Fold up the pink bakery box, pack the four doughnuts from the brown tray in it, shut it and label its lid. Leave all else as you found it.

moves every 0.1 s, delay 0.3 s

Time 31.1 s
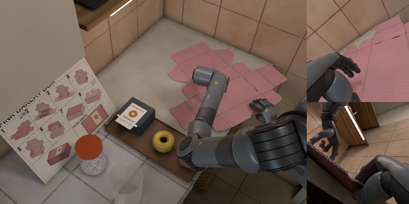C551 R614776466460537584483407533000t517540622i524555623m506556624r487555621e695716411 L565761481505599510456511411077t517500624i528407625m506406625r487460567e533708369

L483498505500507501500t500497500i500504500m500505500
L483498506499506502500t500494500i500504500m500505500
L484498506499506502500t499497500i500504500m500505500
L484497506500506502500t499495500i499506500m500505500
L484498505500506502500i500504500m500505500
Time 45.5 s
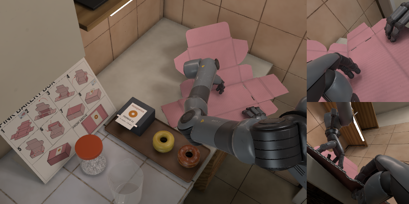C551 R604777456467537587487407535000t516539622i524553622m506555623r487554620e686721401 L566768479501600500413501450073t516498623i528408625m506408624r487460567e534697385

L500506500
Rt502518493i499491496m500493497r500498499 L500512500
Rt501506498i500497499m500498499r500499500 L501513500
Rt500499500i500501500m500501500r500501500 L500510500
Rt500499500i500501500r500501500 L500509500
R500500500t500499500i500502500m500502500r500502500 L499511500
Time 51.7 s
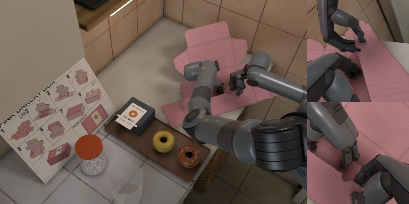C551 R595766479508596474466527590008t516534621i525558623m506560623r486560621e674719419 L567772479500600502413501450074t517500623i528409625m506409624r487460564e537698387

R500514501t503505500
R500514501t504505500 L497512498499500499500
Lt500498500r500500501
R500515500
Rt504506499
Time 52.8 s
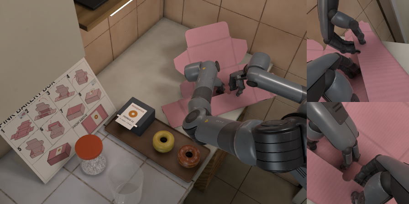C551 R595767479508596474466527590008t516535621i525558623m506560623r486560621e674719419 L567772479500600502414501450074t516500623i528409625m506409624r487460566e537698386

R500515500t505507499
hold
Rt505508499
hold
hold
hold
Rt505508499
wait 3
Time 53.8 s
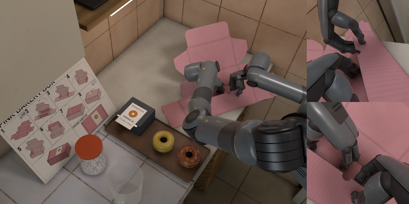C551 R595767479508596474466527590007t517536621i525558623m506560623r486560621e674719419 L567772479500600502414501450074t516500623i528409625m506409624r487460566e537698386

Rt505508498
hold
hold
hold
R499514501
hold
R499515501
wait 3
R500501498500500499500t505503500i500504501m500503501r500505500
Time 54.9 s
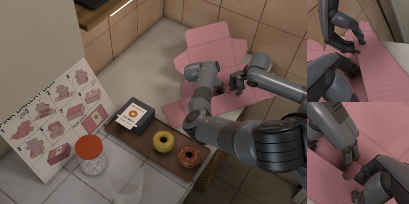C551 R596767479508596474466527590006t517536621i525558623m506560623r486560621e674719419 L567772479500600502414501450074t516500623i528409625m506409624r487460566e537698386

R501489495502499499500t506499501i501507501m500506501r499507500
R502484491507499501500t505495502i501508501m500506501r499507500
R506485486511500503500t502495502i500504501m500503501r500503500
R509489482513501505500t500493501i500504500m500504500r500503500
R509491482513501505500t498494501i500502500m500502500r500501500
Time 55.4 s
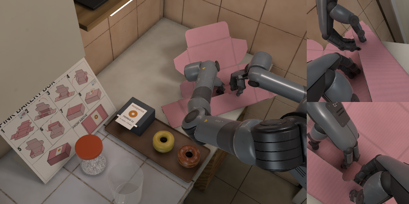C551 R596764477509596475465526590009t520536622i525562624m506563624r486564621e675720418 L567772479500600502413501450075t516500623i528409625m506409624r487460566e537698386

R508492482513501505500t497492501i500504500m500504500r500503500
R507490483512501504500t496495500i500502500m500501500r500501500
R506483484508500503500t497496500i500503500m500502500r500503500
R506479487504500502500
R504486493502500501500t499499500
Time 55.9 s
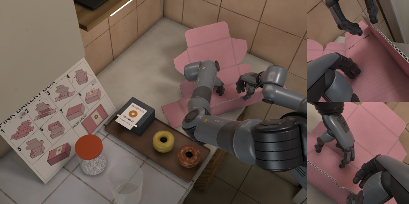C551 R599757468501600498464502593026t521526624i525568624m506569624r485568621e687720406 L567772479500600502413501450074t517500623i528409625m506409624r487460566e537698386

Rm500501500
hold
hold
hold
hold
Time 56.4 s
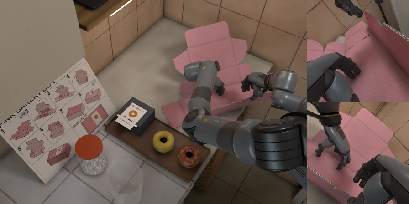C551 R602749462497600507464492593032t517522624i526571624m506571625r485571621e693719400 L567772479500600502413501450074t517500623i528409625m506409624r487460566e537698386

R498503504
R497503504
hold
hold
hold
Rt499499500i500502501
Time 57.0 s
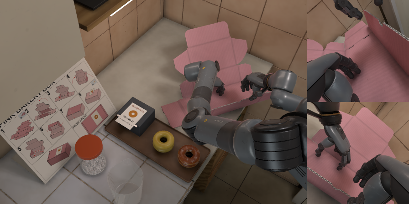C551 R601750463497600507464493593032t517522624i526571624m506571625r485571621e693719400 L567772479500600502413501450074t517500623i528409625m506409624r487460566e537698386

Rt499491501i501512502m500507501r501494497
Rt499478501i502520502m500519502r502478484
Rt500470499i503529499m500529501r502469464
Rt501473497m500528499r501477455
Ri501514497m500518498r500491463
Rt500493498i501506498
Rm500503499
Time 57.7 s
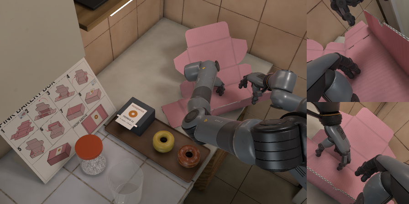C551 R601750463497600507464493593081t516498625i528597626m506594627r487544595e693719400 L567772479500600502413501450074t517500623i528409625m506409624r487460566e537698386

Ri500499500m500500499r500500498
R512500506497500503500t500502501i500499501m500499500e514494500 L498507499
R531498511492499508500t500511503i500495502m500494501r500500498 L499498500500500500500e493498497
R541496513489497511500t500504501i500497501m500496500r500500499 L504493499i500499500m500499500e492499495
R541494512488497513500t500510503i499491502m500492501r500500499 L512492497e495501494
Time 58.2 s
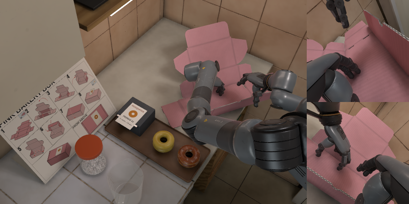C551 R602750463496600506464493593096t517487622i529605624m506606624r487540567e693719400 L567772479500600502413501450074t517500623i528409625m506409624r487460566e537698386

R537493511489497513500t500501500i500498500m500499500r500500501 L517495493500499499500t500505500i501494500m500495500r500500501
R532494510489497512500t500505501m500498500 L517499492t500504500i500497500m500499500
R527496508488497512500t500512501i500498501m500495500r500500498 L514503494499499500500t500505500i500495500m500495500
R524499506488497513500t500500499i500499500m500501500r500500501 L510506496499499500500t500504500i500496500m500496500
R524503502488497513500t500505501i500496501m500497500r500500499 L506510498
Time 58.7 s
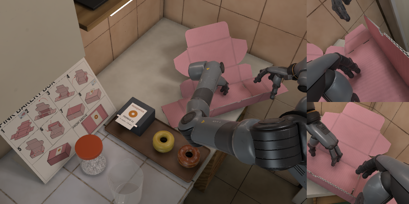C551 R621747468476596486460504592086t517496624i528598625m506600625r487540566e712709397 L572770478501600502414502449078t517501624i528405625m506406625r487460566e534698384

R524506497488497512500t500495499i500501499r500500501 L503514499i500499500m500498500
R524509489488497512500t500500499i500499498m500496499 L501512499
R525515483487497512500t500498499i500498498m500496500 L499511498m500497501
R522523482489498511500t500501499m500495500 Lm500496501
R515530484492499508500t500503500i500501499m500496500 Lt501498500m500495501
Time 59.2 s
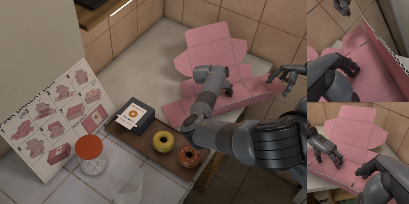C551 R633747469458584466454513588077t517501625i528593627m506597625r487540566e724697396 L576773477501600501414502449087t516506623i528401625m506404624r487460567e536700383

R506536488495499505500t500501500m500499500 Lm500494501
R498540493497499502500t500510501i500496500m500495500r500500499 Lt501498501m500493501
R495531498t500501500i500499500m500499500r500500501 Lt501497501
R496515501t500504500i500499500m500497500r500500501 Lm500492501
Rt500511499i500495500m500494499r500500498
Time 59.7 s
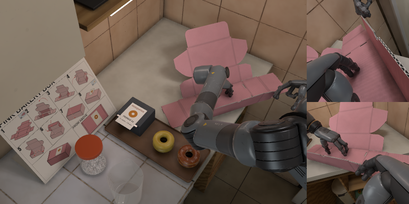C551 R642761459446569452448518584073t517502624i528593625m506591625r487540566e726694390 L576773477501600502414502448087t516507623i528401625m506404624r487460567e537700383

Rt500500499i500499500m500499500r500500499 Lt502498501m500491501
Rt500495499m500503500r500500501 Lt502498501
Rr500500502 Lm500491501
R500500502t500495500r500500501 Lm500490501
R501500502
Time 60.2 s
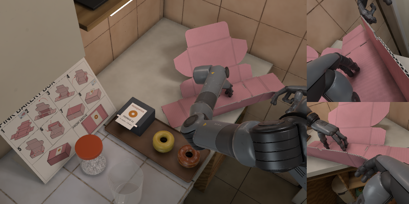C551 R641767458446568451448519583060t517510624i527588625m506586624r487540565e723697391 L576772476501600502414502448086t516505624i528401625m506403624r487460567e537700383

R501500503 Lm500489501
Lt502499500m500490500
Lm500490500
R500501502
R499501505 Lt501498500i500501500m500496500
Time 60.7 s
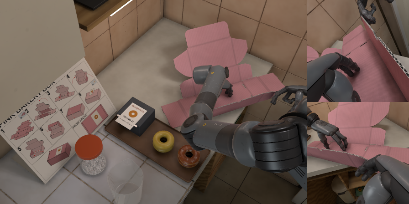C551 R641767459446569451448519583070t517503623i527589625m506590624r487540567e724697391 L576772476501600503414503449087t517505624i528401625m506402625r487460567e536700383

R496502517 Lt500494501i500503500m500502500r500500499
R492503529500500501500t500503500i500499499m500497500 Lt500489502i500505501m500505500r500500497
R489502531500501503500t500505500i500500499m500498500 Lt500490502i500503501
R487501526500501503500t500513500i500496500m500494500r500500497 Lt501492502i500501501m500504501r500500497
R484500521500502503500t501524498i499490500m500489499 Lt500494501i500499500m500503501r500500497
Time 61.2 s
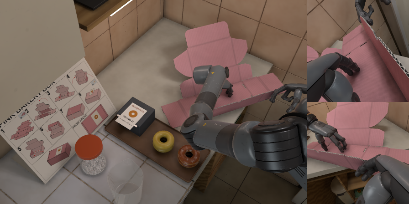C551 R641767461446569451448519584070t517503623i527589625m506590624r487540567e723698393 L576772477501600502414502449089t516506623i528403625m506398625r487460566e537700383

R481500519500502504500t501524497i499488500m500488498r500500497 Lt500495501i500498500m500502501
R480501516500502504500t502524495i499486498m500485497r500500497 Lt500494501r500499498
R480503512500502503500t499490501i500500501m500500501r500500503
R482504508501502503500i500505501
R484504505500501503500t499486503i500505501m500503502 Li500500499m500503501r500500499
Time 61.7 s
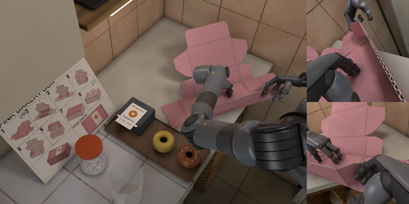C551 R633767474441565453449516585037t518525622i526578625m506578624r487540564e716704402 L576773477501600502414502448087t516506623i528405626m506399624r487459562e537700383

R485502502500501503500i500505501
R487501500500501502500t500503500i500499500m500497500 Lt501493501
R488500498500501501500t500504500m500499500 Lt501494501m500502501
R489500497500501501500t500511499i500494499m500496499r500500498 Lt501495501i500499500r500500501
R490500497500501501500t501520496i499491498m500492498r500500497 Lt501496501
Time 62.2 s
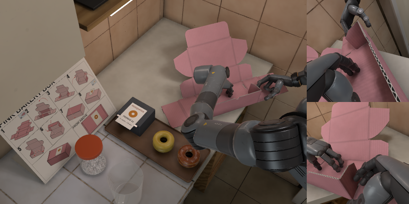C551 R624768478436562455451512586041t517518623i526575625m506576624r487540567e711708405 L577773477501600502414502448088t516507623i528404625m506400624r487459560e537700383

R491500496t502520495i499490498m500491497r500500497 Li500499500r500500502
R491501496t503526491i499487497m500488496r500500497 Lt501497501i500499500m500501501r500500502
R490501495t504522492i499489497r500500497 Lr500501503
R489501496t505523492i499487497m500492498r500500497
R490501497i499488497m500494500r500500497 Lt501496501
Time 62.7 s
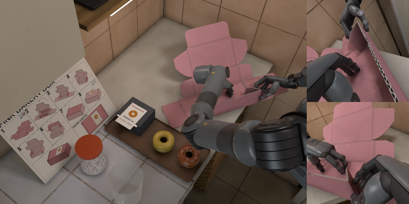C551 R620767475434561456452511587017t515533621i525566623m506567622r487540564e710709404 L577773477501600502414502448089t516508623i528403625m506400624r487459561e537700383

R490501498t505520493i499488497m500496500r500500497 Lr500500501
Rt506521492i499487496m500495499 L498510497
R490501500500499501500m500497499r500501498 Lr500500501
Rr500501498
hold
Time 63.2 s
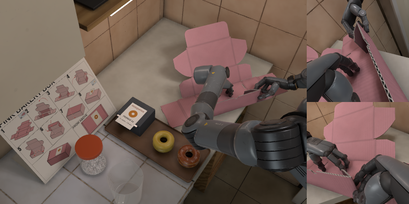C551 R619767474434561456453511587003t514539620i525562623m506556620r487540559e710710402 L577773477501600503414502448090t516509623i528402625m506402624r487460564e537701383

Rr500501499
hold
R490501500r500501499
R491502501
R493502502t506518493i499489496m500500501
R494502503t505513495i499492497m500503501 L499510497
R495502504t503508498i500495499m500503501
R496501505t500503500i500499500m500500499
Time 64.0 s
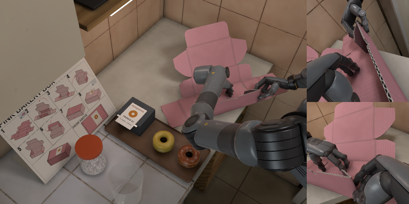C551 R619767474434561456452511587002t514539620i525561624m506554619r486542556e710710403 L576773477501600503415502448090t516508623i528402625m506401624r487460565e536701383

R496501506t499500500i500502501
R498502506t500501499i500504500m500500499
R501503505t501504498i500502500m500499500
R504502506t501504498i500502500m500501500
R510501509t500501499i500504501m500504501 L499511498
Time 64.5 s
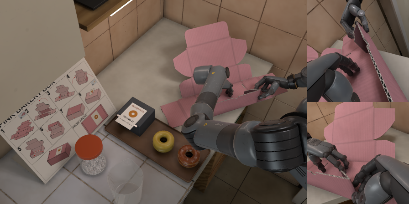C551 R619767475434560456451511587006t513534622i525559623m506556620r486542556e709710404 L576773477501600503415502448090t515508623i528402625m506401624r487460565e537701383

R525499515500500499500t501492501i501508501m500511503r500499504
R538499520500500498500t502492502i500505500m500509503r500498506
R538499524501500497500t502490502i501506500m500510503r500498508
R528499529504502496500i500503500m500506502
R508500537508506496500t501496501m500505502r500500504
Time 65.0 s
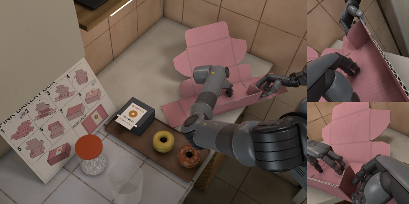C551 R622767478434561456451511587010t514535621i525564624m506558620r486542556e710708405 L576773477501600502414502448090t516508623i528402625m506400624r487460565e537700383

R492501544512509495500m500502501
R485502546513510494500r500500502
R483502547514510494500t500501500i500501500 L498510497
R483502547514511494500i500499500
R485502542513510495500
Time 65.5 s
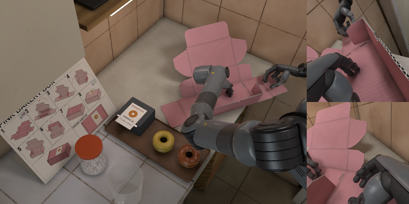C551 R635766496436569468459504591031t517523623i526571624m506570624r487540566e710707411 L576773477501600502414502448090t516508623i528402625m506401624r487460565e537700383

R490501525508506497500
R496501509
hold
hold
hold
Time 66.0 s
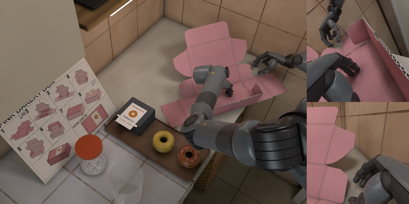C551 R628767518439579494473487595030t517524623i526570624m506570624r487540567e700711418 L576773477501600502414502448090t516508623i528402625m506401624r487460565e537700383

hold
hold
R499502501
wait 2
R498501504 L499511497
R490503517500501500500
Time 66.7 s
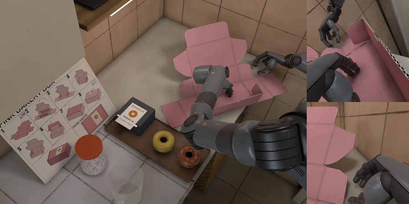C551 R628767518439579495474486595030t517524623i526570624m506570624r487540567e700712418 L576773477501600502414502448090t516508623i528402625m506401624r487460565e537700383

R481505530 L499512497
R475506526
R474506513t500499500i500501500
R480503497
R488498486499500502500t500497500i500502500m500502500
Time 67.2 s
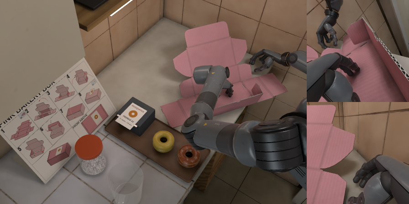C551 R624768524439579495474486596030t517524623i526570624m506570624r487540567e694712424 L576773477501600503414502448090t516508623i528402625m506401624r487460565e537701383

R496496476496499505500
R500497471494498507500t505493501i500503500m500503500 L499512497
R500499473493498508500t505492501i500504500m500503500 L498512497
R499501479493497509500t503493501i500503500
R497502486494497509500t502491500i500504500m500505500
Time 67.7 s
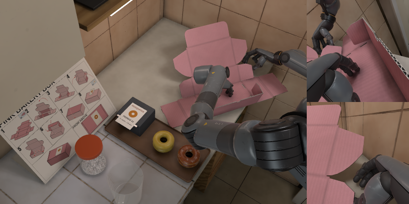C551 R617767522437577493474487596031t514524623i526572624m506572624r487540567e691713423 L577773477501600503414502448090t516509623i528402625m506402624r487460565e537701383

R495501491494498508500t501493500m500503500
R492500495495498506500t501489500i500505500m500506500
R490499499496498505500t500493500i500503500m500502500
R490499500497498504500t500490499i501506500m500506500
R490500500497498504500
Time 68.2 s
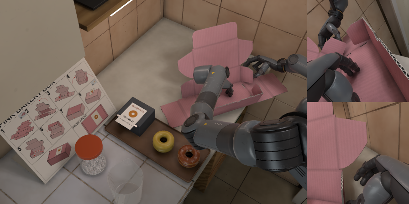C551 R615767511426565482471494596045t518515623i526577624m506577624r487540567e696713419 L576773477501600502414502448090t516508623i528402625m506401624r487460565e537700383

R488501500496498506500t500494500
R486502499495498507500t500501500i500499500m500499500
R485504497495497507500t500505501
R485505496495497507500t500507500i500495500m500495500
R491504496t500507500
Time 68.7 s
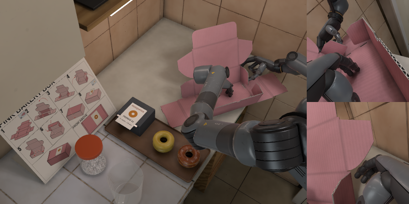C551 R610765509422557475468497595063t517504623i527583624m506584624r487540567e692714421 L576773477501600502414502448090t516508623i528402625m506401624r487460565e537700383

R496502497499500502500t500506500i499495500m500495500
R499502496t500506500i500496500m500496500
R498501496t500505500i500496500m500495500
R498501496t500504500i500496500m500496500
R498501496t501504500i500501500m500495500
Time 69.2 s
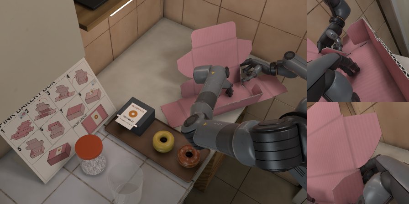C551 R604766506417547469465500594050t517512623i526579624m506578624r487540567e687716422 L576773477501600502414502448090t516508623i528402625m506401624r487460565e537700383

R498502496t501504500i500501500m500496500
R498502496t501499500m500495500
R498501496t501499500m500501500
R498501496t501511499i499493500m500495499r500500499
R498502496t502525495i499488498m500489496r500500497
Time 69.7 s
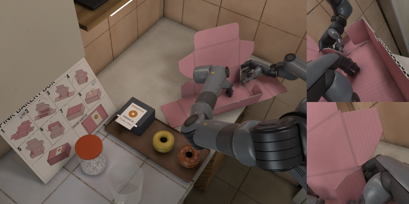C551 R604766504417547469465500594040t516518623i526578624m506571624r487540567e689716419 L576773477501600502414502448090t516508623i528402625m506401624r487460565e537700383

R498502496t503532491i499484497m500484494
Rt502523493i499487497m500485494r500500497
Rt502515495i499487497m500482494r500500497
Rt501508498m500484495r500500497
Rt500509497i499492498m500484494r500500497
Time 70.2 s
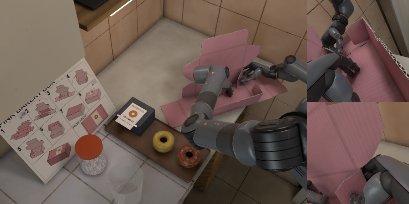C551 R603766501417547469465499594015t517536620i525568623m506566623r487540564e690716417 L576773477501600502414502448090t516508623i528402625m506401624r487460565e537700383

Rt501512496i499492498m500483494r500500497
Rt501513495i499492498m500482493
Rt501514495i499491498r500501498
Rt501515494i499491497m500481491r500501498
hold
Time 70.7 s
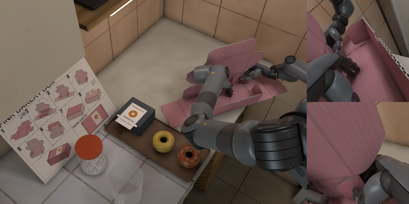C551 R603766501417547470465499594001t517542619i525559622m506560623r487540560e690717417 L576773477501600502414502449090t516508623i528402625m506401624r487460565e537700383

Rr500501499
hold
hold
R499503498
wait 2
R500503498
R502503498t500512495i500493497m500485493r500501499
R503503498t499506498i500496499m500488495
R504503498t499503499i500498499m500491496
R505503499t500501500i500499500m500497499r500499500
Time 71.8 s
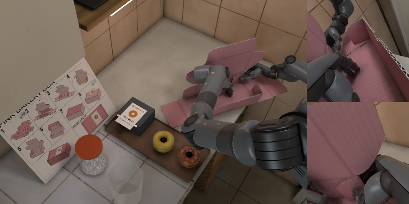C551 R603766501417547470465499594001t517541620i525558623m506559624r487542557e690717417 L576773477501600502414502449090t516508623i528402625m506401624r487460565e537700383

R505503499t501500500i500500499m500500499r500499501
R506503499t501500500i500501500m500500499
R506503500499500499500i500499499m500498499
R506503500m500497499
R508503501t500497499i500500499m500499498
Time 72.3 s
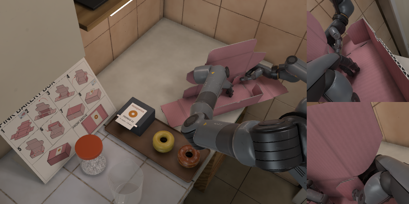C551 R605766500417547469465499594005t516540621i525560623m506562625r487542556e691716416 L577773477501600502414502449090t516508623i528402625m506401624r487460565e537700383

R520502506501501497500t500488502i501508500m500505498r500499503
R533500511502502495500t500491502i500504500m500500498r500499505
R542498515503502494500t500487503i501510501m500505499r500499505
R542497516503502495500t500490502i501508501m500505500r500499506e520489502
R526498511502501497500t500491501i500504501e513492502
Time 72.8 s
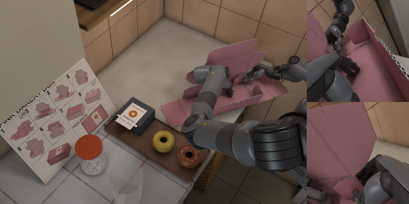C551 R609766500418548470465499594013t517537620i525566623m506568625r487542558e693716416 L577773477501600502414502449090t516508623i528402625m506401624r487460565e537700383

Ri500499500r500500503
Rm500500501r500500502
hold
Rt500499500
hold
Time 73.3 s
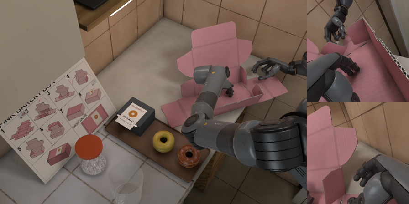C551 R625765505421555474468498595035t517522623i526575625m506573624r487540565e700712415 L577773477501600502414502449090t515509623i528402625m506401624r487460565e537700383

R500500502500499499500t500497500i500502500m500503499 L498511498
R499492498504495497500 L497502498498500500500
R498483492508490495500m500502500 L497490498498501500500
R497479488510487494500t500496500i500503500m500503500 L498473499r500500501
R497478485511486493500t500497500 L499457499t501500500i500499500m500501500r500500502
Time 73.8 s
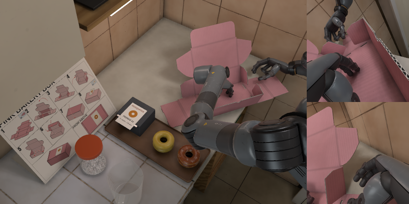C551 R625764505421555474467498594036t517520623i526574624m506573625r487540567e700712416 L577773477501600502414502449090t515508623i528402625m506401624r487460565e537700383

R496480485511485493500t500495500i500505500m500505500 L498452497t500501500
R494483486511485494500t500498500i500502500m500502500 L497453495499498499500t500500499i500501500m500501500
R493485488510486494500t500495500i500505500m500505500 L492467488497493496500t500499500i500501500
R492487489510486494500t500498500i500502500m500501500 L485484480496487493500i500501500m500502500
R491488488510485494500t500494500i500505500m500505500 L482494474495485492500
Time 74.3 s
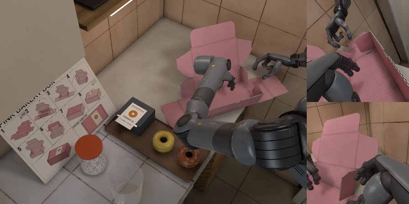C551 R624755499435569468446487583046t517516623i526578624m506578624r487540567e707708416 L576757476501600501414502450087t517505624i528401625m506401625r487460566e530697381

R490489488510485494500t500498500i500501500m500501500 L483495472495484491500t500499500i500501500
R489490489510486494500t500494500i501505500m500506500 L484495472494484491500t500496500m500501500
R488492489510486494500t500499500i500501500m500502500 L485496473494484491500t500499500i500501500m500501500
R487494490510486494500t500495500i501506500m500506500 L486497474494485491500t500496500i500502500m500502500
R486496490510485494500t500499500i500502500m500501500 L486497474494485491500t499500500
